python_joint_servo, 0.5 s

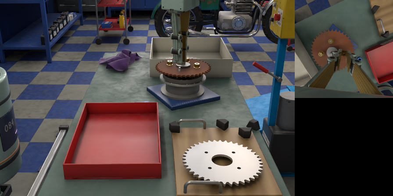R joints -14 31 113 0 36 -135, 696 168 168, 0 0 -100, -51 -86 0, 16. Torso joints 158. Camera 635 -1069 561, -4 91 -41, 100 4 -1
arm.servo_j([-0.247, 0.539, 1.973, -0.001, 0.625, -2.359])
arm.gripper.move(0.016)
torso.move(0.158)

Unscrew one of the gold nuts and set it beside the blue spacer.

arm.servo_j([-0.256, 0.478, 2.059, 0.001, 0.600, -1.761])
arm.gripper.move(0.009)
